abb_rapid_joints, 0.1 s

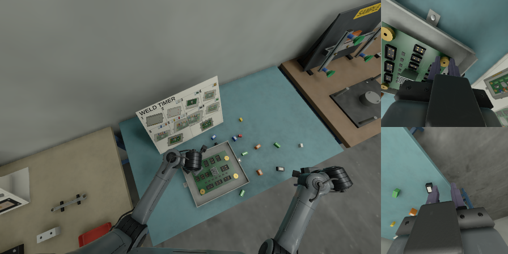R joints -10 2 35 107 39 -102 17, 261 -510 936, 0 0 -100, -100 0 0, 32. L joints -1 -6 -26 91 -68 -96 -132, 309 -5 893, 0 0 -100, 72 70 0, 22. Torso joints 607. Base. Camera 216 2 1715, 36 1 -93, 3 -100 0
T_ROB_R: MoveAbsJ [-10.4,2.3,35.2,106.6,39.4,-102.3,17.0], vmax, fine, tool0;
T_ROB_R: g_MoveTo 31.5;
T_ROB_L: MoveAbsJ [-1.3,-5.7,-25.9,90.9,-68.4,-96.0,-131.5], vmax, fine, tool0;
T_ROB_L: g_MoveTo 22.3;
Set_torso [607.4];
Set_base [0.0,0.0,0.0];

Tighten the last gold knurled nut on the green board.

T_ROB_L: MoveAbsJ [-1.1,-6.2,-25.3,90.4,-70.7,-96.3,-145.4], vmax, fine, tool0;
T_ROB_L: g_MoveTo 37.3;
Set_base [0.2,-0.1,0.0];
